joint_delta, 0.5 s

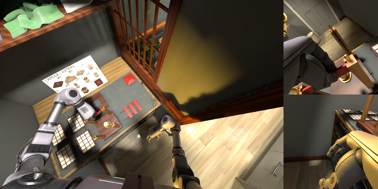R joints -6 1 72 -148 106 78, 176 -95 64, -50 -8 -86, -31 95 9, 50, tips 15 14 124, 23 79 126, 5 80 125, -11 41 66, -27 38 60. L joints -3 45 86 -107 113 48, 274 380 226, -5 -2 -100, 68 73 -5, 0, tips 15 -37 123, 21 -52 125, 5 -53 125, -12 -43 56, -28 -40 51. Torso joints 712. Base. Camera 215 7 949, 36 5 -93, 13 -99 0

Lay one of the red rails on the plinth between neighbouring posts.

R500500500500500500499t500500500i500500500m500500499r500500499l500500499 L533404326351438356501t504472487i499518492m500512494r500500500l500500500 B500500500
